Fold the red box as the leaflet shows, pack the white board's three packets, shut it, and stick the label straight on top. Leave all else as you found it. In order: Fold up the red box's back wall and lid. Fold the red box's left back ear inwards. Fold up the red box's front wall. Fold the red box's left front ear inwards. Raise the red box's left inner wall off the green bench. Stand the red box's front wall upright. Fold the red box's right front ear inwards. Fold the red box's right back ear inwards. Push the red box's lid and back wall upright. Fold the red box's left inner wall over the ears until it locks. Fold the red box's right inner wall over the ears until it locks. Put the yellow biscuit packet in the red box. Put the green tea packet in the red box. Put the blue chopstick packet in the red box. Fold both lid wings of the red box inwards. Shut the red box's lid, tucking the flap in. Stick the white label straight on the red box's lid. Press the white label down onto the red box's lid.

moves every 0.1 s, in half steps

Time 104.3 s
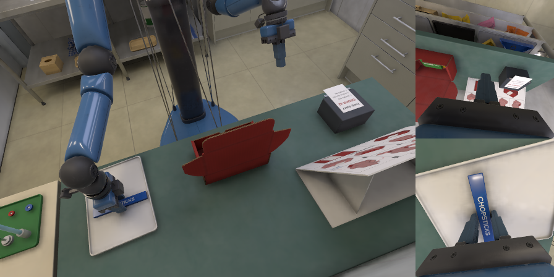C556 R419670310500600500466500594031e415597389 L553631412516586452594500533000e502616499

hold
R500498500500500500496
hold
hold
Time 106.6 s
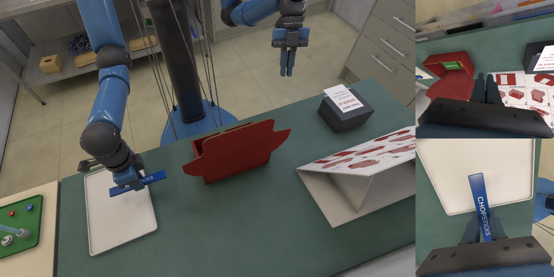C556 R440652322500600499467501594024e422603399 L552625392493586450599501488008e516618479

R592476551 L495468416498558502507
R592476551 L495468416498556502500
R592476551 L495468416496556499506
R594476551 L497472416492554499500
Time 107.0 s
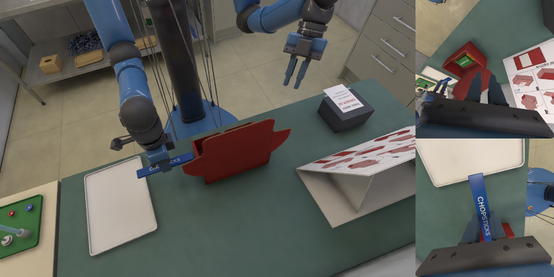C556 R461647333500600499467501594024e429606404 L551618373472585456585501447019e530613457

R594476551 L501480417490552498503
R592474551 L501494417494554499500
R591476549 L498508420498554498504
R586478544500502498500 L499520429502552498500
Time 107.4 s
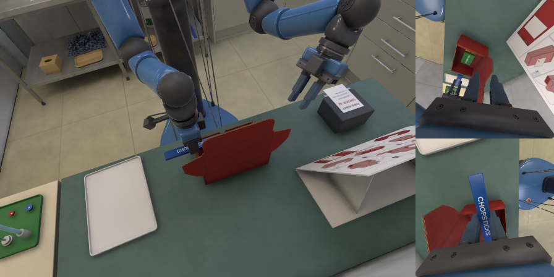C556 R481641344500600499467501594024e437605408 L551618355456584469556498417026e539603439

R576480540498502498500 L499528437508550501500
R575494534 L500524453508540501500
R581524523502500500500 L500512478
R577550512 L501504496500504498500
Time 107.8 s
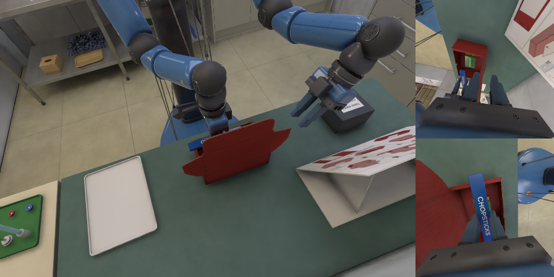C556 R499644350500600500468500595024e445603409 L551622347450585483536503407026e544591425

R562566505502502500500
R540572501
R517566497
R503552496498500498500
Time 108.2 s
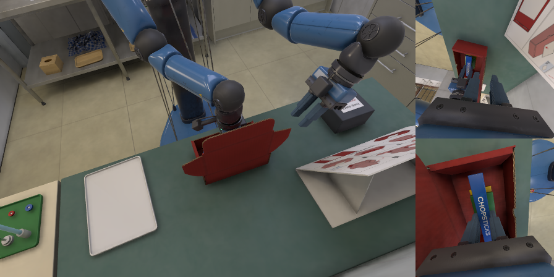C556 R506658350500600501469499595024e451599407 L551622347450585483535502407026e544591425

R498538500
R498524502500500500513
L500500502
hold
